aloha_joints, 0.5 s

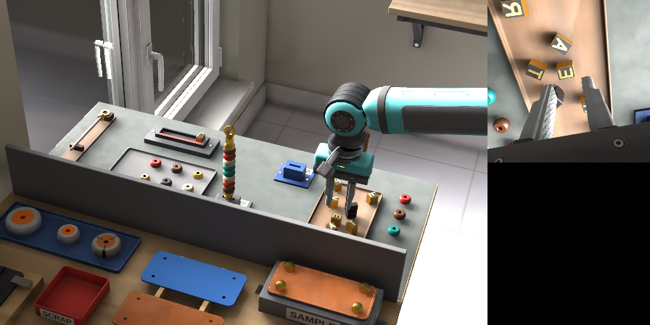R joints -3 -11 117 0 74 84, 529 24 60, 0 0 -100, 99 15 0, 29. Base. Camera 137 1263 1127, 35 -71 -60, -89 -46 3
[-0.050, -0.199, 2.044, 0.003, 1.294, 1.472, 0.27, 0.000, 0.000, 0.000]

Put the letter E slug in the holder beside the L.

[-0.051, -0.200, 2.057, 0.002, 1.282, 1.475, 0.27, 0.000, 0.000, 0.000]
